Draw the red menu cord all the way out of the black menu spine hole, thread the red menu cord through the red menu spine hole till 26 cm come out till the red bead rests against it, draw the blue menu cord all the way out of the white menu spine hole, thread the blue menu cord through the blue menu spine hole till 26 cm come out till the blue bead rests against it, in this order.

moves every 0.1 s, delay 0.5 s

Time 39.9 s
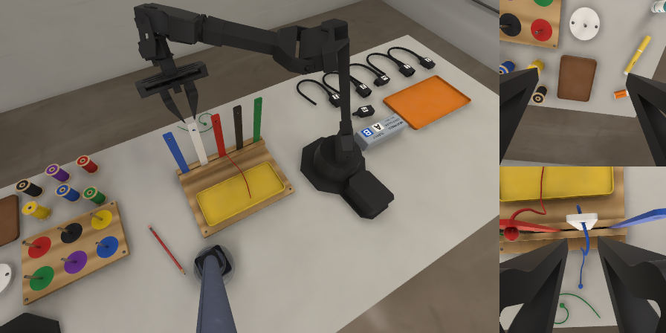C561 R463608339513592463409496458022 L341586262500600499417500444066

R496501503493500499500
R493509507488500496500
R491515509485500494500
R494514507486500494500
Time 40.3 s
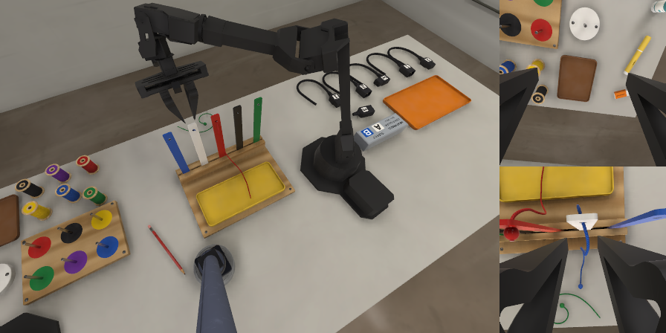C561 R464607339513592463409496458022 L341586262500600499417500444066

R498511503488500495500
R501503497493500499500
R503496493497499503500
R504494493
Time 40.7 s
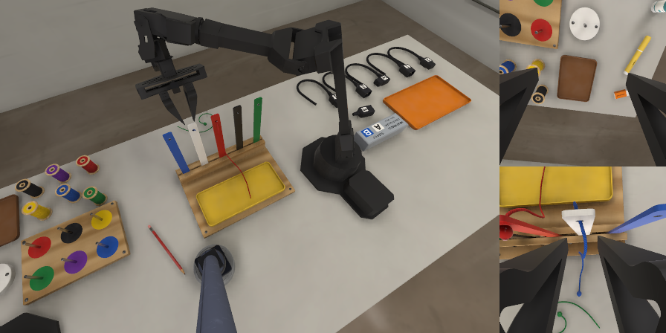C561 R462611340517587454409496458022 L341586262500600499417500444066

hold
hold
hold
hold
